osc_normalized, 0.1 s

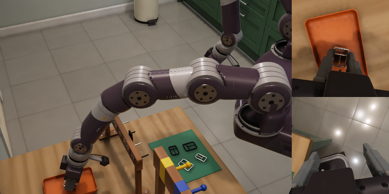R 361 -233 127, 37 -5 -93, -13 -99 0, 94. L 568 430 28, 27 13 -96, 43 -90 0, 31. Base. Camera -24 962 1043, 37 -66 -65, -87 -49 0

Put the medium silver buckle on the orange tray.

[0.000, 0.000, 0.000, 0.000, 0.000, 0.000, -1.00, -0.001, 0.000, -0.008, 0.000, 0.000, 0.000, 0.58, 0.000, 0.000, 0.000]
